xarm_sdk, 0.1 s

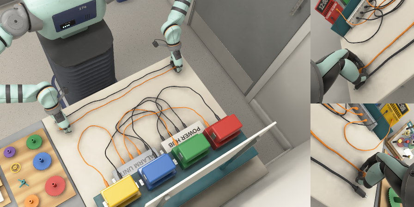R 442 -231 0, -4 0 -100, 100 1 -4, 0, tips 15 30 91, 16 46 93, 5 36 62. L 414 333 0, -4 0 -100, -100 -1 4, 0, tips 15 -30 91, 16 -45 93, 6 -36 63. Base. Camera 981 -223 1290, -32 27 -91, 50 86 8
right.set_servo_cartesian([442.5, -230.8, -0.1, -177.7, 0.1, 90.8])
right.set_gripper_position(0)
right.move_thumb(14.8, 29.7, 90.9)
right.move_index(15.7, 45.5, 92.7)
right.move_middle(4.8, 36.5, 62.0)
left.set_servo_cartesian([413.8, 333.5, 0.2, 177.9, -0.1, -89.3])
left.set_gripper_position(0)
left.move_thumb(14.6, -30.1, 91.2)
left.move_index(15.5, -45.3, 92.6)
left.move_middle(5.5, -36.3, 62.5)
base.move(0.0, 0.0, 0.0)

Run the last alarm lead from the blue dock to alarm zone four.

right.set_servo_cartesian([442.5, -230.8, -0.3, -177.7, 0.1, 90.8])
right.move_thumb(16.8, 45.7, 80.9)
right.move_index(18.7, 30.5, 80.7)
right.move_middle(4.8, 36.5, 59.0)
left.set_servo_cartesian([413.8, 333.6, -0.1, 177.9, -0.1, -89.3])
left.move_thumb(16.6, -46.1, 81.2)
left.move_index(18.5, -30.3, 81.6)
left.move_middle(5.5, -36.3, 59.5)
